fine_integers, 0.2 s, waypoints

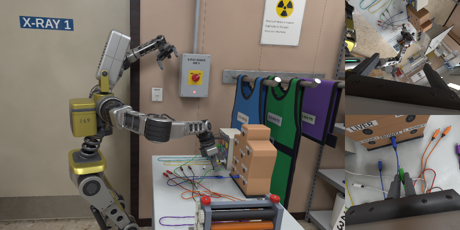R 446 -449 918, 31 -18 -94, -39 -92 4, 11. L 437 46 1391, -10 -78 -62, 51 -58 64, 110. Base. Camera -197 -1172 1385, 47 85 -23, 88 -48 4
44553,-44941,91756,29249,-5851,5159,1148,43741,4577,139143,22030,5530,-4060,11000,0,0,0

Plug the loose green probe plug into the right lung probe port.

46157,-42944,96548,28558,-5347,4763,2,43782,4590,139129,22030,5534,-4058,11000,-15,7,-2
